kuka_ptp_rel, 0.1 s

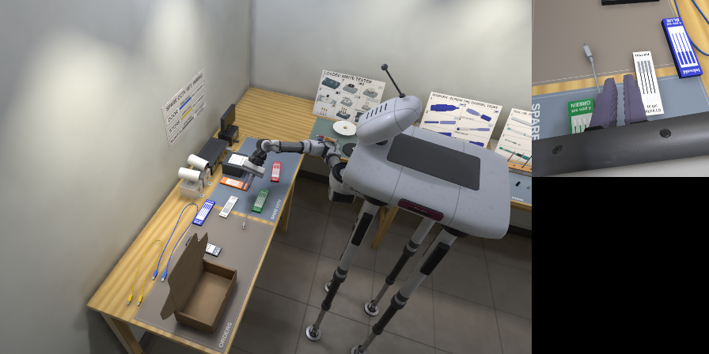R joints 70 77 -82 117 -63 66 -62, 675 75 129, 3 77 -64, 97 13 20, 10. Torso joints 589. Base. Camera 148 1035 1276, 29 -65 -70, -89 -45 6

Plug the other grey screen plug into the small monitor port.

PTP_REL {A1 -1.74, A2 -1.64, A3 -1.52, A4 -0.21, A5 -0.02, A6 1.07, A7 -3.55}
GRIP(9.8)
